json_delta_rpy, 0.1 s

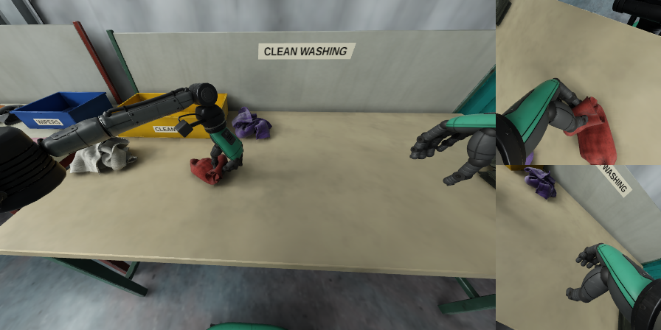R 440 -359 1001, 0 1 -100, 100 10 0, 59, tips 15 10 124, 21 84 126, 4 84 126, -12 85 122, -28 87 109. L 540 105 874, 9 33 -94, 25 90 34, 10, tips 16 -26 125, 21 -50 126, 4 -51 126, -12 -48 122, -28 -90 109. Base. Head 3 32. Camera 177 5 1234, 73 4 -68, 5 -100 -1

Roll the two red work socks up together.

{"left": {"position": {"x": 0.1, "y": 0.1, "z": 0.9}, "rotation": {"roll": -2.3, "pitch": 0.6, "yaw": -0.1}, "grip": 0.01}}
